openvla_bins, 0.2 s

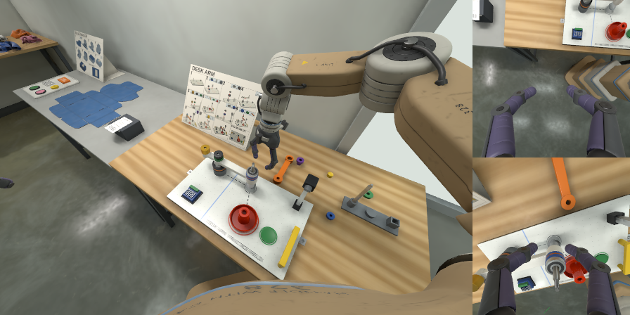R 90 11 621, -5 69 73, 58 61 -54, 45, tips 0 -31 146, 0 31 147. L -423 29 299, 13 43 89, 89 34 -30, 50, tips 0 34 146, 0 -33 147. Base. Head -13 49. Camera 1434, 0 -66 -75

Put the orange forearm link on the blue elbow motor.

134 126 134 126 160 168 76 128 130 128 128 125 128 128 128 128 128 128 128 101 128 128 128 128 128 128 128 128 128 128 128
